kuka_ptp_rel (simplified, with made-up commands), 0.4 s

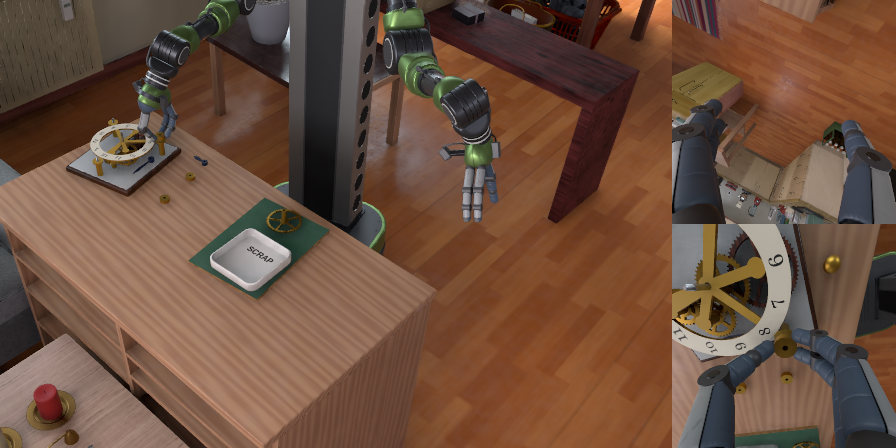R joints -5 -7 104 -14 -58 -159, 482 -207 887, 0 -1 -100, -97 22 0, 18, tips 0 -18 144, 12 17 146, -12 17 146. L joints 41 35 74 -29 -110 -44, 531 686 1057, 33 34 -88, -94 6 -33, 126, tips 0 75 145, 12 -74 147, -12 -74 147. Torso joints 747. Base. Camera 1766 920 2073, -68 -31 -67, -46 89 4

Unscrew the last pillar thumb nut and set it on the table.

R: PTP_REL {A1 -5.33, A2 6.70, A3 -6.83, A4 -20.05, A5 -26.00, A6 46.26}
R: GRIP(30.8)
R: SET_thumb({thumb_x 0.0, thumb_y -8.1, thumb_z 0.3})
R: SET_index({index_x 0.0, index_y 6.1, index_z 0.1})
R: SET_middle({middle_x 0.0, middle_y 5.0, middle_z 0.1})
L: PTP_REL {A1 0.00, A2 0.08, A3 -0.17, A4 0.01, A5 0.06, A6 0.04}
